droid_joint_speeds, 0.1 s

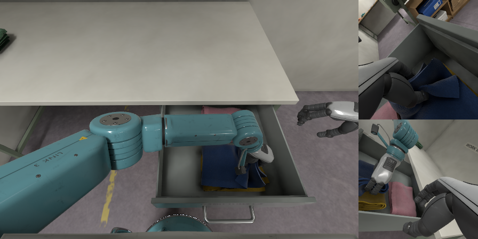R joints 42 97 -56 107 148 -39 -86, 418 -382 840, 13 20 -97, 52 82 24, 50, tips 15 15 125, 21 79 125, 4 80 125. L joints 68 -18 -92 65 60 -55 -7, 355 -229 707, 0 13 -99, 2 99 13, 4, tips 18 -37 124, 21 -57 125, 4 -55 125. Torso joints 216. Base. Head 0 57. Camera 177 0 1255, 54 0 -84, 0 -100 0

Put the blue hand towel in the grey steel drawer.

[0.00, 0.00, 0.00, 0.00, 0.01, 0.00, -0.01, 0.48, 0.000, 0.000, 0.000, 0.000, 0.000, 0.000, 0.000, 0.000, 0.000, -0.03, 0.06, 0.03, 0.08, -0.03, 0.10, 0.00, 0.99, -0.010, 0.101, 0.030, 0.012, -0.061, 0.020, -0.001, -0.023, 0.011, 0.000, 0.000, 0.000, 0.00, 0.00, 0.00]
